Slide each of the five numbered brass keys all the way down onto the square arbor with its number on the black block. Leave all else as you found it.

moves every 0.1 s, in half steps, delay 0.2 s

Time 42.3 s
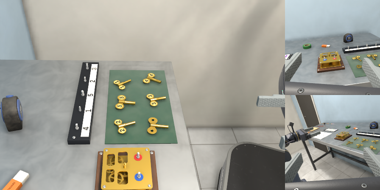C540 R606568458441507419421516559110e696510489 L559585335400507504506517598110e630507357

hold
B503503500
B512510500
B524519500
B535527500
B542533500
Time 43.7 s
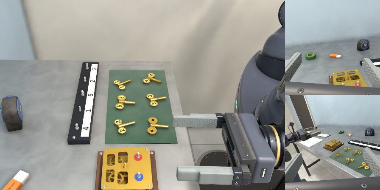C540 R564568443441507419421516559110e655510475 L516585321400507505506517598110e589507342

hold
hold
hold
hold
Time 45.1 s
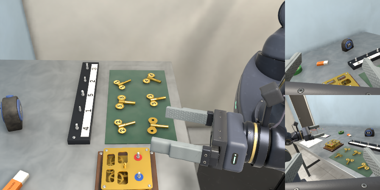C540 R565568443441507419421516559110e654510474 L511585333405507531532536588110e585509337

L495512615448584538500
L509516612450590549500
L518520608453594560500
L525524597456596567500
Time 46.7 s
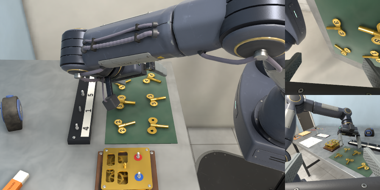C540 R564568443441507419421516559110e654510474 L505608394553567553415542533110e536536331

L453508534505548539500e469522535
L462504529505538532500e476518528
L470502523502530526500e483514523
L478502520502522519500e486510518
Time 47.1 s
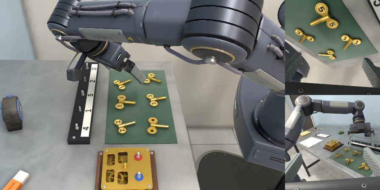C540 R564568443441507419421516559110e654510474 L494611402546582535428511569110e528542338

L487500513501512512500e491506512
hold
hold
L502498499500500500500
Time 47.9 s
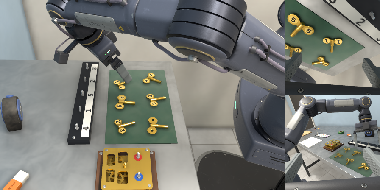C540 R564568443441507419421516559110e654510474 L488612407539588528441500581110e525544342

L520534510
L523540513500500500460
L521540514500500500460
L519534511500500500460
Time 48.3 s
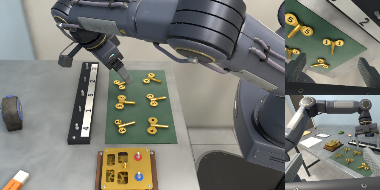C540 R564568443441507419421516559110e654510474 L490616408539588528441500581086e525545342

L515528509500500500464
L512522506
L508512504
hold
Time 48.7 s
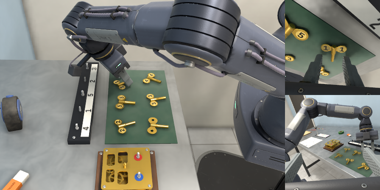C540 R564568443441507419421516559110e654510474 L494624410539587528441501581029e524547342

hold
L501498502500500500478
hold
hold
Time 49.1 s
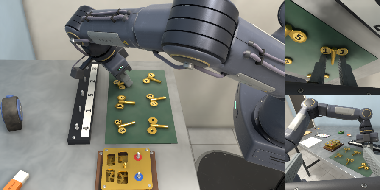C540 R564568443441507419421516559110e654510474 L495626411539587528441500581022e523547342

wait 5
L503498498
hold
hold
hold
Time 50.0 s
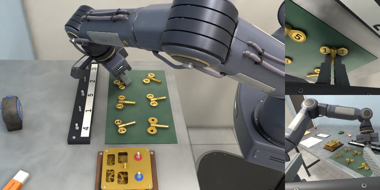C540 R564568443441507419421516559110e654510474 L495626411540587528441501581005e523547342

L496482495495498506500
L491468489489496511500
L488464481482494516500
L483470475476494521500
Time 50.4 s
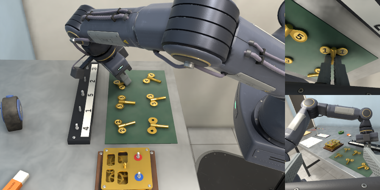C540 R564568443441507419421516559110e654510474 L495624410538588527441501581005e524546342

L478476472471492525500
L479480473471492525500
L480484475471492525500
L480486475471492525500
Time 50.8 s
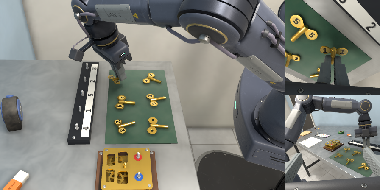C540 R564568443441507419421516559110e654510474 L491618406523596514436505577005e529537345

L480488475471492525500
L483490475471492525500
L484490477473492524500
L483490478473492524500
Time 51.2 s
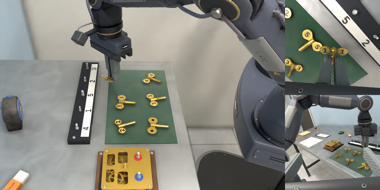C540 R564568443441507419421516559110e654510474 L486616400505600494431508572005e534531350

L482492476471492525500
L483492475471492525500
L484492477471492525500
L482492476471492525500
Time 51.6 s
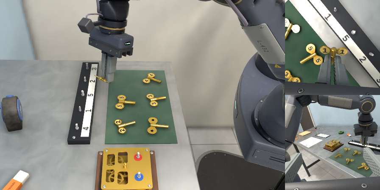C540 R564568443441507419421516559110e654510474 L482614395489596473425509565005e536528356

L482494476471492525500
L482494476471492525500
L480494475471492525500
L481494472471492525500e487514533
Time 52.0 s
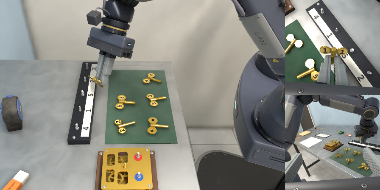C540 R564568443441507419421516559110e654510474 L478613390475585453419508559005e536527363

L478494469471492525500
L475496468471492525500
L475500468474492522500
L477504470478494520500
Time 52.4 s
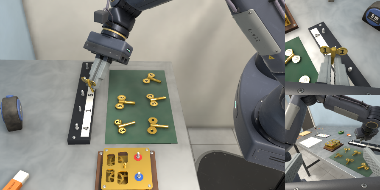C540 R564568443441507419421516559110e654510474 L473612385464567435415505552005e534529370

L481510472484496515500
L488516481489498509500
L494512489
hold
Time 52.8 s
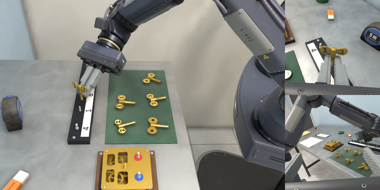C540 R564568443441507419421516559110e654510474 L468613379459550424412501548005e531534376

hold
hold
L502502499
L503506498503500500500
L503510498
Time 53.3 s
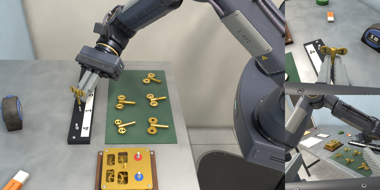C540 R564568443441507419421516559110e654510474 L467614377459548423412501547005e530535377

L503510498
L502510499
L502510499
L502512499
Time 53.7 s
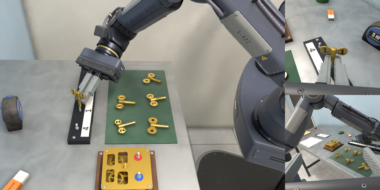C540 R564568443441507419421516559110e654510474 L467616377459549423412500547005e529536377

L502510499
L502510499
hold
hold
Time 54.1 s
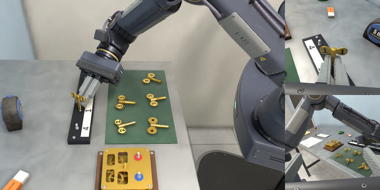C540 R564568443441507419421516559110e654510474 L467619377459549423412500547005e528537378

hold
L502502499502500499517
hold
hold
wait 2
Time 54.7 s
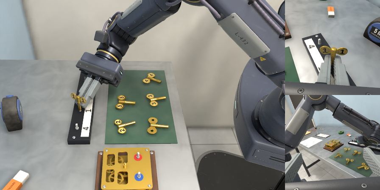C540 R564568443441507419421516559110e654510474 L467619377459549423412500547005e528538378

hold
hold
hold
L514490512502502496500
L528484524507504492500
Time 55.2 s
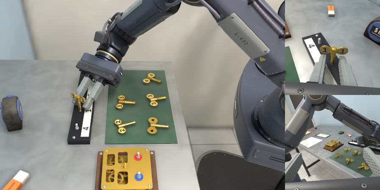C540 R564568443441507419421516559110e654510474 L467620377459549423412500547022e528538378

L538482526512508486500
L539486521518510478500
L537490515523512474500
L535494513523512474500
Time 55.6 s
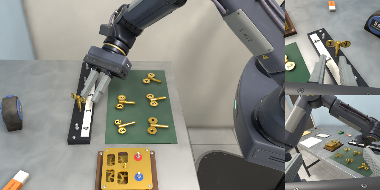C540 R564568443441507419421516559110e654510474 L473617381460557428414504551022e531534376

L534494511522512473500
L533494510524512472500
L531496507524512472500
L531496507524514472500
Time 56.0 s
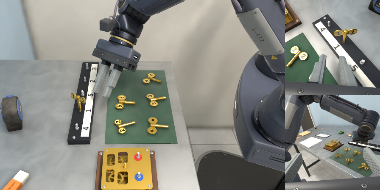C540 R564568443441507419421516559110e654510474 L480616384467575442421511560022e536527367

L529496508524514472500
L529496505522512473500
L528496506522512473500
L528496506522512473500
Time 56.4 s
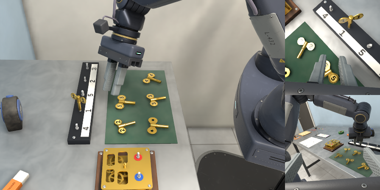C540 R564568443441507419421516559110e654510474 L486615386479589459430516570022e540524358

L529496505524512472500
L529498505524512472500
L528496506525512473500e497510464
L528496506525512473500
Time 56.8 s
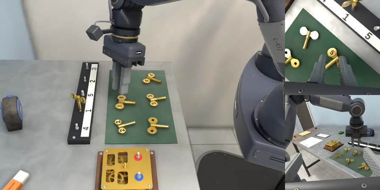C540 R564568443441507419421516559110e654510474 L492615387495597475440517578022e542523350

L529498505522512473500
L531498507522514473500
L532498505522514473500
L532498505524512472500
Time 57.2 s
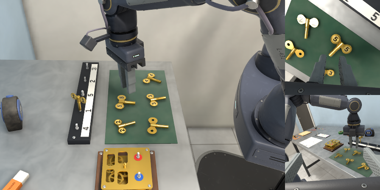C540 R564568443441507419421516559110e654510474 L497614389513599492450514586022e541525343

L533498507522512473500
L536500507522512473500
L539500508522512473500
L539502508520512477500
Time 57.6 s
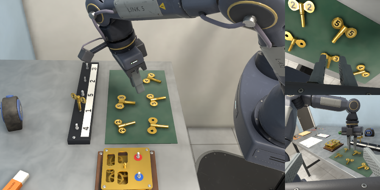C540 R564568443441507419421516559110e654510474 L504614390532594505462508592022e539529339

L536506507517510479500
L532508505511506484500
L518506504507502492500
hold
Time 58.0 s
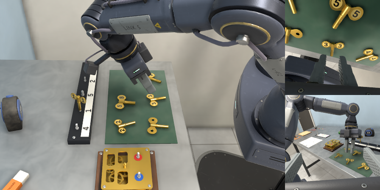C540 R564568443441507419421516559110e654510474 L512615392548586515469501595022e537533335

L503498500
hold
L503500500
L510514503
L519528505499500498500
L522534506
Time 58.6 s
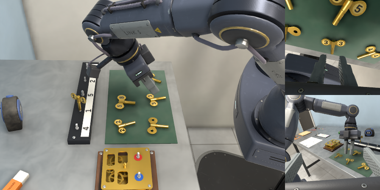C540 R564568443441507419421516559110e654510474 L513616392550585516470500595022e536534335

L522534506
L518528504
L514518502
L508510501
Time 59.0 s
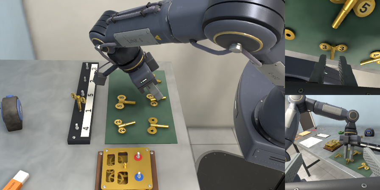C540 R564568443441507419421516559110e654510474 L517623394551585516470500595022e535535335

hold
hold
L503498500500502500478
hold
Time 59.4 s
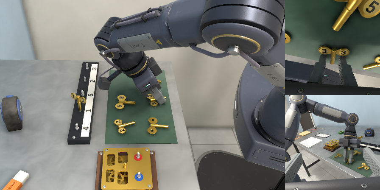C540 R564568443441507419421516559110e654510474 L519626394551585516470500595022e534536335

hold
hold
hold
hold
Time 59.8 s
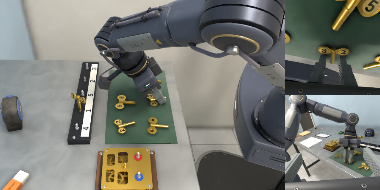C540 R564568443441507419421516559110e654510474 L519625394551585515471500596020e534536335

hold
hold
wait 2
L491482505501502507500
L479466512499504516500
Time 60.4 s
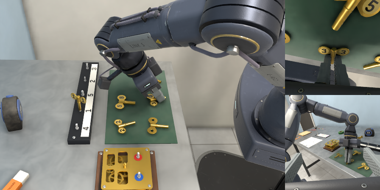C540 R564568443441507419421516559110e654510474 L519625394551585515471500596006e534536335

L466462519500506526500
L460470523500510533500
L456476524501512537500
L457480523501512537500
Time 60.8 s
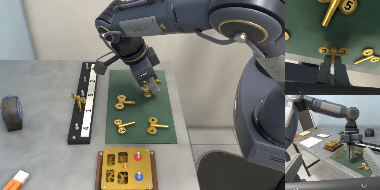C540 R564568443441507419421516559110e654510474 L513620397540591514474497597006e537532336

L460484521501510537500
L460486521501510540500
L465490520499510538500
L465490520499512538500
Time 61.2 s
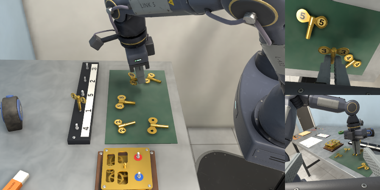C540 R564568443441507419421516559110e654510474 L504616402515598512484491598006e540528339

L465490520501512537500
L465490517501512537500
L465492517501510540500
L466492519501510540500
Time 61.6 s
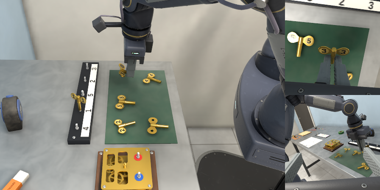C540 R564568443441507419421516559110e654510474 L496614406489599512496488599006e544524341

L466492519499512538500
L465492517500512536500
L463492518501512537500
L463492518502510539500
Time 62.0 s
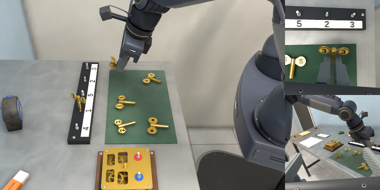C540 R564568443441507419421516559110e654510474 L488613410463592513507489599006e547521344

L465494520501510540500
L463494521499512538500
L457494523499512538500e476512518
L454496523501512537500
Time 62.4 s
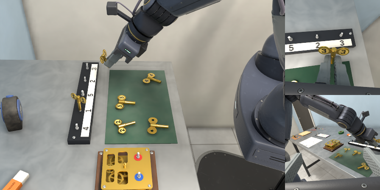C540 R564568443441507419421516559110e654510474 L480612414441578518518491598006e547520349

L450500524500510536500
L451502525500510533500
L463508521501506524500
L475514514501504514500
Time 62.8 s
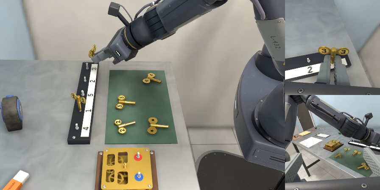C540 R564568443441507419421516559110e654510474 L470612419424561523527498596006e541523352

L488510507
hold
L500498500
hold
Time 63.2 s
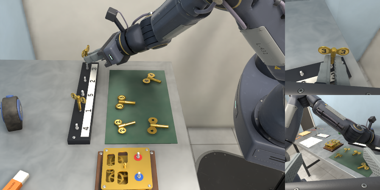C540 R564568443441507419421516559110e654510474 L465615422420554525530500595006e534529354

hold
L502502499
L503506498501502502500
L503508498
L502510499
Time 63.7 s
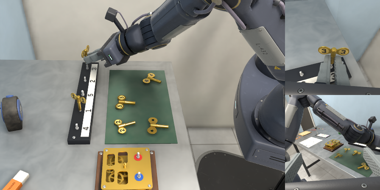C540 R564568443441507419421516559110e654510474 L465615422420554525530500595006e534529354

L500510500
L502510499
L502510499
L502510499
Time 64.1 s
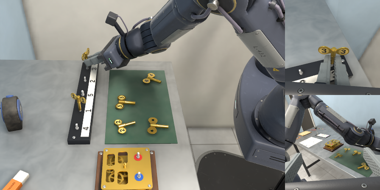C540 R564568443441507419421516559110e654510474 L465617422420554526531500595006e532531354

L502508499
hold
hold
L502500499500500500516
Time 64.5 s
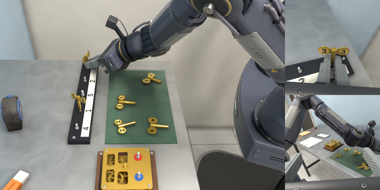C540 R564568443441507419421516559110e654510474 L465619422420553526531500595006e531533354

hold
hold
hold
hold
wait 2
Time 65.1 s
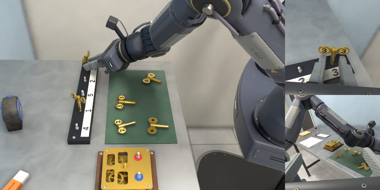C540 R564568443441507419421516559110e654510474 L465620422420553526531500595022e531533354

hold
L518490497498500497500
L537484492495500491500
L545482490491502482500
L544488491489502473500
L541488494487502467500
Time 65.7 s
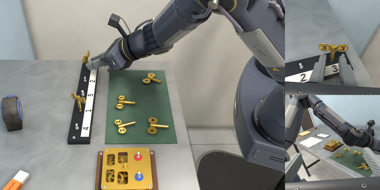C540 R564568443441507419421516559110e654510474 L469618421421556525531500595022e534530354

L538490496486502465500
L534492499486502465500
L535494496486504465500
L535496496486504465500
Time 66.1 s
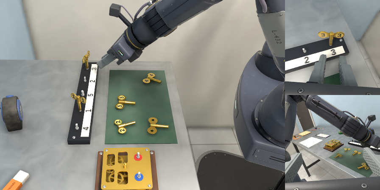C540 R564568443441507419421516559110e654510474 L477616419436574520532502595022e543521356

L535498496486504465500
L533498497486504465500
L532498498486504465500
L530498497486502465500
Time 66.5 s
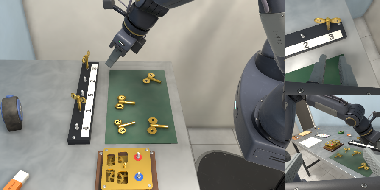C540 R564568443441507419421516559110e654510474 L484615419456589513535503593022e543522354

L530498497486502465500
L530496497486504465500
L533496497486504465500
L530498497486502465500
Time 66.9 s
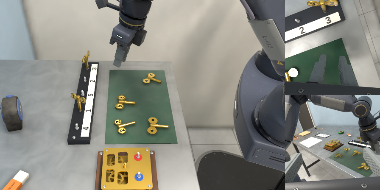C540 R564568443441507419421516559110e654510474 L490615419480598504538504592022e538525355

L532498498486502465500
L532498498487504467500
L533498497484504467500
L535498496484504467500
